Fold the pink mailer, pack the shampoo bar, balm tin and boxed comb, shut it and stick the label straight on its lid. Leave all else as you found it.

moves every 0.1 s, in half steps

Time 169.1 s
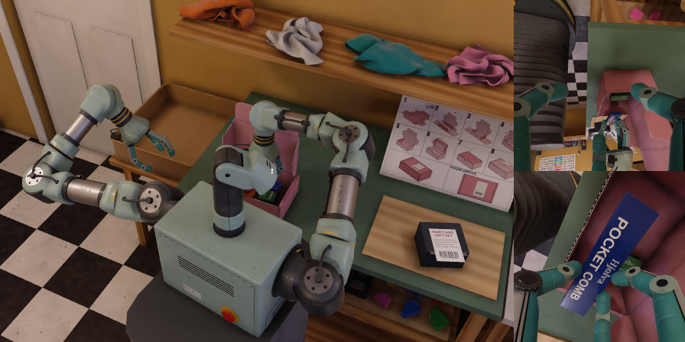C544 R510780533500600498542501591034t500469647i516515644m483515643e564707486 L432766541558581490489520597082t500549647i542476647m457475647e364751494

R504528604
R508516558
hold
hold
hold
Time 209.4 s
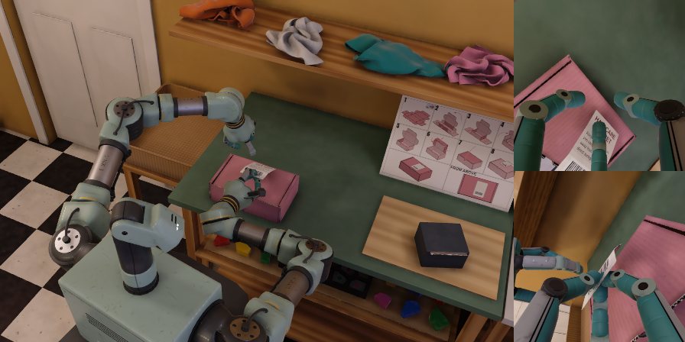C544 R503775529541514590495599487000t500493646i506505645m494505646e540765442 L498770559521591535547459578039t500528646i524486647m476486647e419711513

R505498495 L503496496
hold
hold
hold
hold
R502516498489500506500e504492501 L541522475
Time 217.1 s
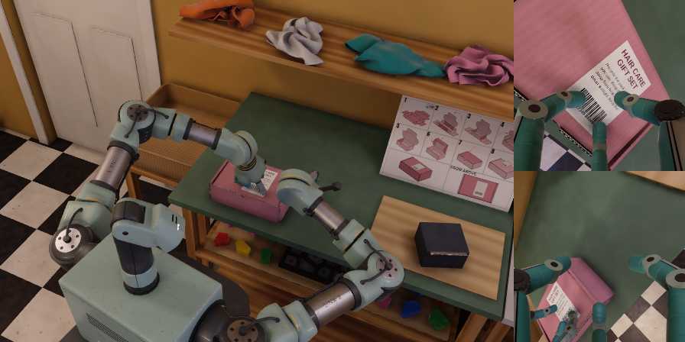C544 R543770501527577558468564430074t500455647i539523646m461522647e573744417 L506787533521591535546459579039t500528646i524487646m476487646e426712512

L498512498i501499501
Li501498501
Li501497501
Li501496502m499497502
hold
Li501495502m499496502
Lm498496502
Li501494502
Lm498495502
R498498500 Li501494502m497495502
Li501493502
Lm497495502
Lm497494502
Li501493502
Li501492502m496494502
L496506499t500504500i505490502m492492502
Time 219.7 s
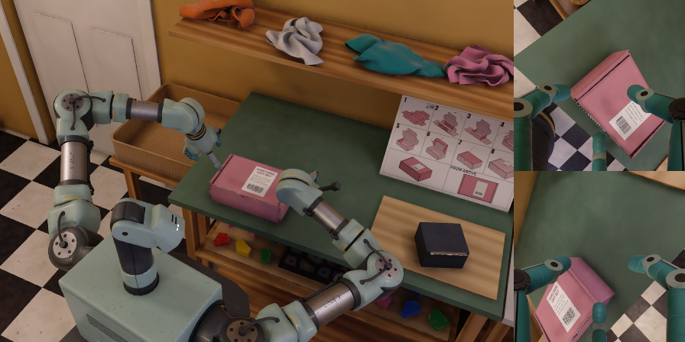C544 R543770501527577558468564430074t500455647i539523646m461522647e573744417 L471766541521591535546459579075t500545646i540477647m460477647e386703510

L405466520
L450482509
hold
hold
hold
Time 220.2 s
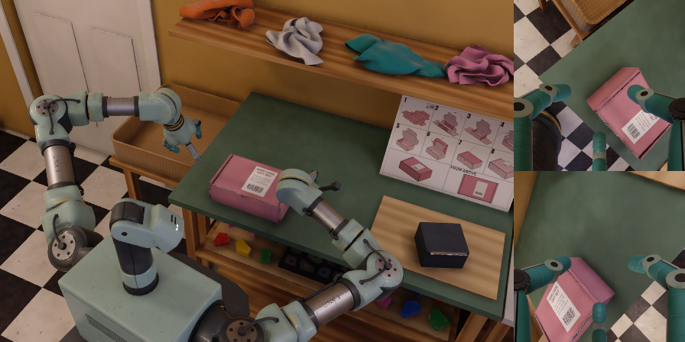C544 R543770501527577558468564430074t500455647i539523646m461522647e573744417 L456761544521591535547460579074t500545646i539478647m461477647e375705507

hold
hold
hold
hold
hold
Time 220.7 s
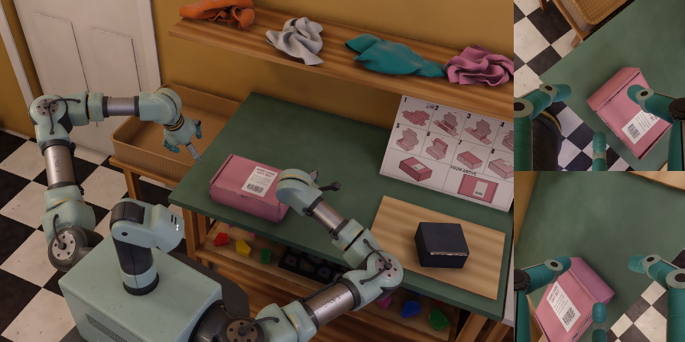C544 R543770501527577558468564430074t500455647i539523646m461522647e573744417 L456761544521592535546460579074t500545646i539478647m461477647e375705507

hold
hold
hold
hold
hold
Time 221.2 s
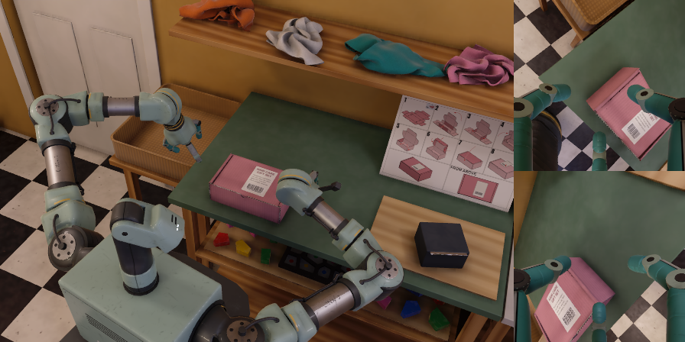C544 R543770501527577558468564430074t500455647i539523646m461522647e573744417 L456761544521592535546460579074t500545646i539478647m461477647e375705507

done
